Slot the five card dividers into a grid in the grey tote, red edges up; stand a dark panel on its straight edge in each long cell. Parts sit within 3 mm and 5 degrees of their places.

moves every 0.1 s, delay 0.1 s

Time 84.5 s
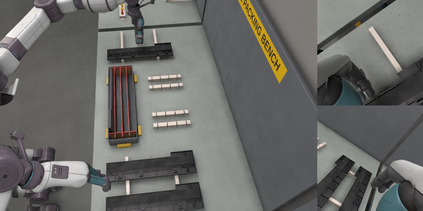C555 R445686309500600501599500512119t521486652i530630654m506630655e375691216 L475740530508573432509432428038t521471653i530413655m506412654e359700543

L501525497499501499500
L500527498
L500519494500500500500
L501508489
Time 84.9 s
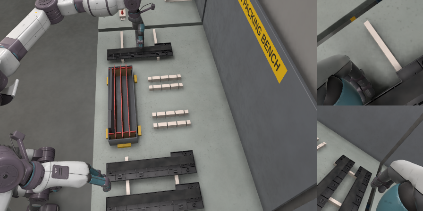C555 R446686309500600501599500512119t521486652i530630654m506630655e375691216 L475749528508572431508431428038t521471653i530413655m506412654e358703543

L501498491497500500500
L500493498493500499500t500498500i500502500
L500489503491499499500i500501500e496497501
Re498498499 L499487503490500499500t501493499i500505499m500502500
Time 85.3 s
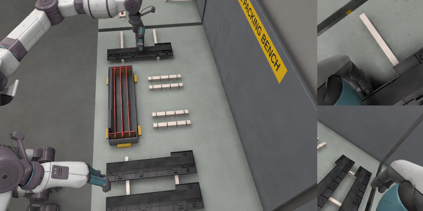C555 R445686309500600501599500512119t521486652i530630654m506630655e375691216 L476750525508569429508428431038t521471653i530413655m506412654e358704543

L499488502490500499500t501487497i500509498m500504499e500500500
L500490500491500499500t501483496i500511497m500505499
L500497501493500499500t501486496i500510497m500504498
L501497501495500499500t501491497m500503499
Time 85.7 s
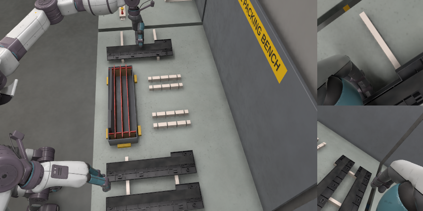C555 R445686309500600501599500512119t521486652i530630654m506630655e375690216 L476745526509560420507420441024t522462651i530419654m506415654e358703543

L500500502t500496499i500503499
L499500501499500500500t501495499i500505499m500502500
L499500501499500500500t501491498i500509498m500505500
L500501502498500500500i500510498
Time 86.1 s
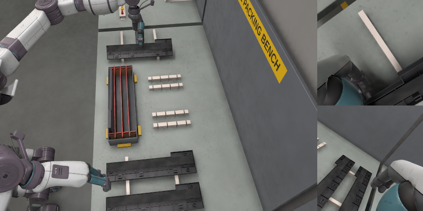C555 R445686309500600501599500512119t521486652i530630654m506630655e375690216 L476744526509555417506416446011t523453649i530423652m506419652e358704543

Lt501490497i499511497m500505499
L500501502499500499500t501489497i499512497m500504499
L500500501499500499500t501488496m500504499
hold
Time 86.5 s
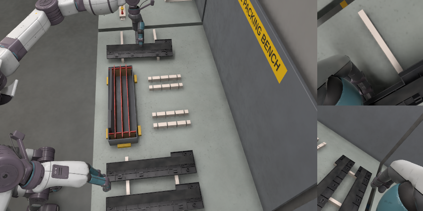C555 R446686309500600501599500512119t521486652i530630654m506630655e375690216 L476744526510553416506415447008t522452650i529425653m506423652e358705543

Lt501487495i500513496m500504499
hold
Lt501486495
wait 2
L500488500502502500500
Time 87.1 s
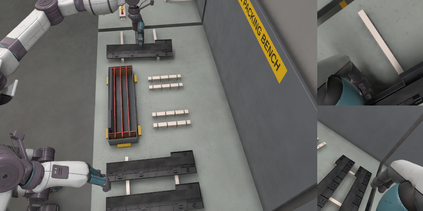C555 R445686309500600501599500512119t521486652i530630654m506630655e375690216 L476744527510552415506415448008t522453650i530425654m506424653e358705543

L501474499504505501500
L502458498506509500500
L502449497507511500500t502485495m501505499e518477491
L501446492509513500500e519474490
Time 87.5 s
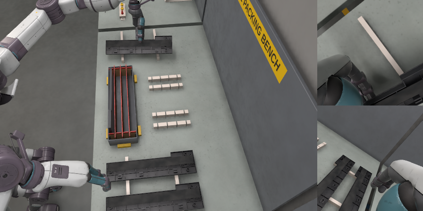C555 R445686310500600501599500512119t521486652i530630654m506630655e375690216 L476738527505556417504417445008t522453650i530426653m506423653e361701542

L500450485511515500500e516476489
Re502502501 L498462478511516499500e512481491
L496473471511516498500e508483494
L493485465511516498500
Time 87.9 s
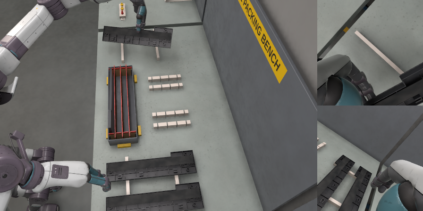C555 R445686309500600501599500512119t521486652i530630654m506630655e375690216 L475715521489568428489427433008t522453651i530426653m506424654e367691538

L492490461510516497500t502484494i500513496m500505498
L492495459509516496500
L492496459509516496500
L491496459509516495500e500494499
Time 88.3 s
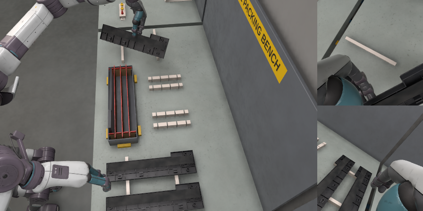C555 R445686309500600501599500512119t521486652i530630654m506630655e375691216 L471711506477579444469439427008t522453651i530426654m506424654e368689537

L491497459509516495500e499493499
L490497459508516494500e502494498
L490498459508515494500e502496498
L490497459507515493500e504496497
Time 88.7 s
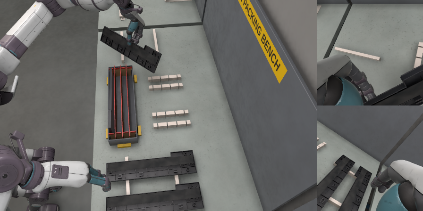C555 R445686309500600501599500512119t521486652i530630654m506630655e375690216 L467711491472587460450451428008t522453651i530426654m506424654e368686537

L490497459507515493500e504496497
L490496458506516492500e504495497
L489497459506516492500e504496497
L489498459506515492500t503483494e504495497
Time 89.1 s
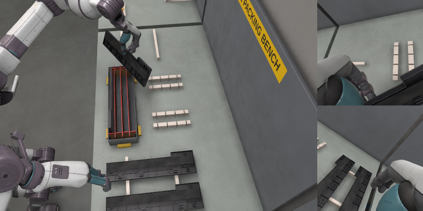C555 R446686309500600501599500512119t521486652i530630654m506630655e375690216 L463710472476595479428468439008t522453651i530426654m506424654e370684535

L489498460505515491500e505496496
L490497460504516491500e504496497
L489498460504516491500e506497496
L488498460503515490500e505496496
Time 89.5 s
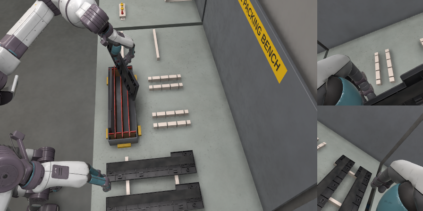C555 R446686309500600501599500512119t521486652i530630654m506630655e375690216 L459709455486599493412484455008t522453651i530426654m506424654e372682534

L488497460502515490500
L488498461502515490500
L489500463502515490500
L492505472501512492500
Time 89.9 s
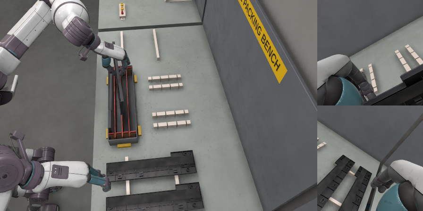C555 R445686309500600501599500512119t521486652i530630654m506630655e375690216 L454708439500600500403500476008t522453651i530426654m506424654e375681532

L494509483500507495500
L497507492499503498500
L499503498e497499502
hold
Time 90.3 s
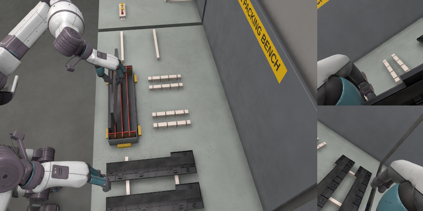C555 R445686309500600501599500512119t521486652i530630654m506630655e375690216 L452711430508600501401508488008t522453651i530426654m506424654e377682531

hold
L500504501499498500500
L499510501498496499500
L499517501498495498500
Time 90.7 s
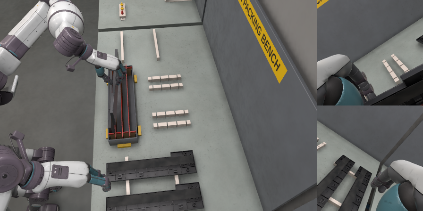C555 R445686309500600501599500512119t521486652i530630654m506630655e375690216 L452711430508600500401508488008t522453651i530426654m506424654e376682531

L499521501
L499525500499498499500
L499527500500499500500e500511503
L500527500500500501500e500509502
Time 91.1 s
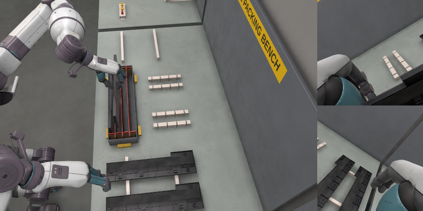C555 R445686309500600501599500512119t521486652i530630654m506630655e375690216 L452719430510599499402510483008t522453651i530426654m506424654e376687533

L501525500e501509500
L502524500500500502500e502509501
L502522501499500504500
L502518500499500503500
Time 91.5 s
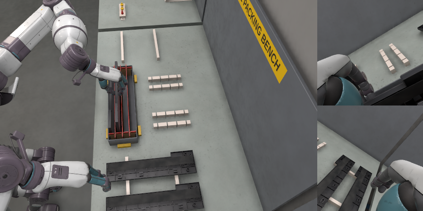C555 R445686309500600501599500512119t521486652i530630654m506630655e375691216 L452732430508600499402508482008t522453651i530426654m506424654e376691533

L501515500500500502500
L501511500
L500509500t504483494i499514495
L499506500
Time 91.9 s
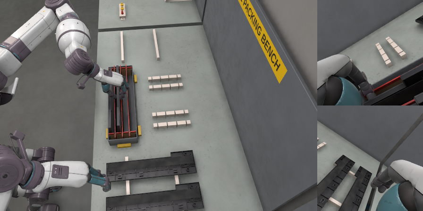C555 R445686309500600501599500512119t521486652i530630654m506630655e375690216 L453739430505600498402505482008t522453651i530426654m506424654e377694533

hold
hold
hold
L501501500t502491497i499507498m500502499
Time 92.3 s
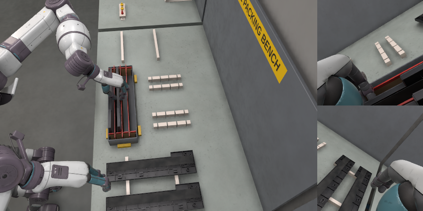C555 R445686309500600501599500512119t521486652i530630654m506630655e375690216 L453740430505600498402505482008t523453651i530426654m506424654e377694533

L501501501t501500500i500501500m500501500
Lt500501500i500499500m500499500
hold
Lt500501500i500500499m500498500
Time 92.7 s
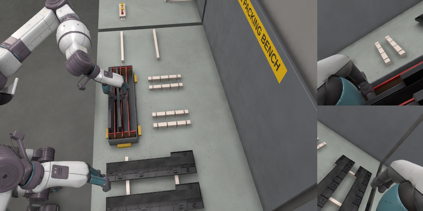C555 R445686309500600501599500512119t521486652i530630654m506630655e375690216 L453740430505600498402505482009t523454651i530425654m506424654e377695533

Lt500502500i500499500m500497500
hold
L501500500
L501498500t499503501m500497501
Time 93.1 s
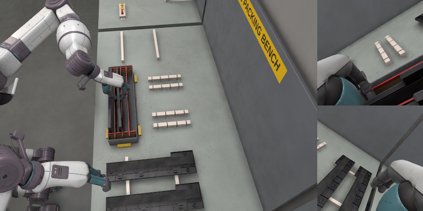C555 R445686309500600501599500512119t521486652i530630654m506630655e375690216 L453740430505600498402504482010t523454651i530423654m506423653e377695533

L501495500
L501489500t499503501m500496501
L500484500t500503501m500500501e499491500
L500481500t500503501m500501500e499489498
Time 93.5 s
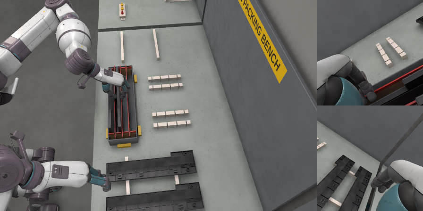C555 R445686309500600501599500512119t521486652i530630654m506630655e375690216 L453737431505600498402505482015t522457652i530423654m506420654e377694533

L501478500t499504501i500499500e499488499
L501482500t499504501
L501490500m499500500
Li500499500
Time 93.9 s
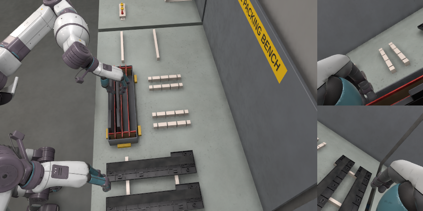C555 R445686309500600501599500512119t521486652i530630654m506630655e375690216 L454729430505600498402505482019t522461653i530422654m506421654e377689532

L500500500t500501500
Lt500501500
L501494498500499501500t500505500i500496500m500497500
L503484494500497502500t500508500i500493500m500493500
L508481487499493504500t500508500i500492500m500492500
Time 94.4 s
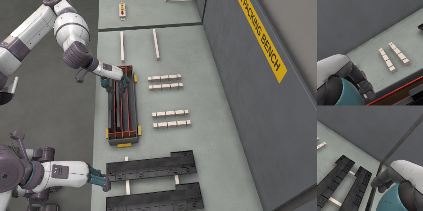C555 R445686309500600501599500512119t521486652i530630654m506630655e375690216 L453729431505600498402504482021t521462653i530421654m505421654e378689532

L514487479499487506500
L518494473498484508500e540481464
L519498471498483509500
L518499472497483508500
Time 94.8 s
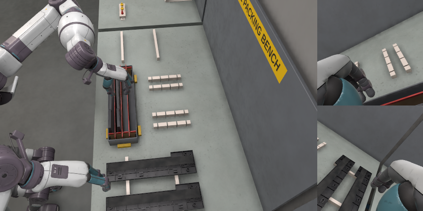C555 R445686309500600501599500512119t521486652i530630654m506630655e375690216 L458722422497600495406495466037t521471653i530413654m505413654e390682522

L517499472496483508500
L517499472496483508500
L518500472496483507500e526489464
L518500472495483507500e518479467
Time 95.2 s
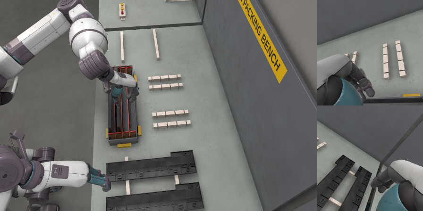C555 R445686310500600501599500512119t521486652i530630654m506630655e375690216 L465722410486598487419481444038t521471653i530413654m505413654e405679506

L517499473494483506500e516483469
L516498474494483506500e517493471
L516500474494484506500e518501472
L517500473493484505500e516502474
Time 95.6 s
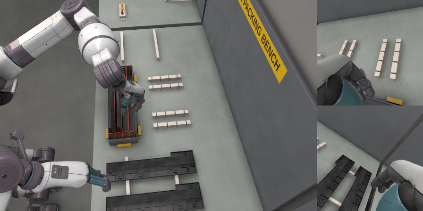C555 R445686309500600501599500512119t521486652i530630654m506630655e375690216 L472721399481595477436470429038t521471653i530413654m505413654e413673493

L517501473492483504500
L516500473492483504500
L515500474492483504500
L515500474492483503500
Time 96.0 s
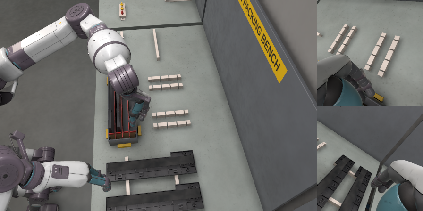C555 R445686309500600501599500512119t521486652i530630654m506630655e375690216 L480721385482590460461456419038t521471653i530413654m505413654e420675482

L515500473492483503500
L515500473491483502500e508504483
L515500473491483501500
L515503473491483501500
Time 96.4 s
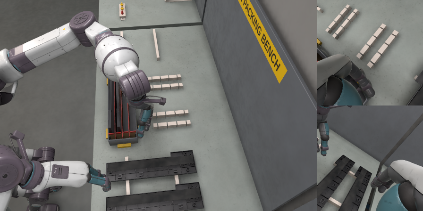C555 R445686309500600501599500512119t521486652i530630654m506630655e375690216 L487721373489583446484445418038t521471653i530413654m505413654e425678473

L514510472490483501500
L513523476491485500500
L509539482494489499500e506522497
L505543490496493499500e504522502
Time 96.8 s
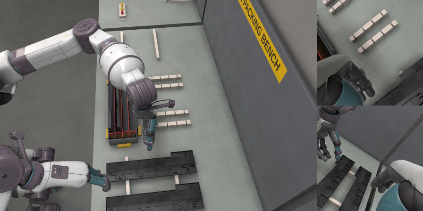C555 R445686309500600501599500512119t521486652i530630654m506630655e375690216 L494725361503575434505434425038t521471653i530413654m505413654e428683467

L502536496e502518504
L500521500
L499509501
hold
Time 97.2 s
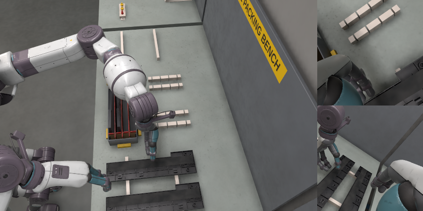C555 R446686309500600501599500512119t521486652i530630654m506630655e375690216 L495739358508573432509432427038t521471653i530413654m505413654e429691467

hold
hold
L500510498
L500520497
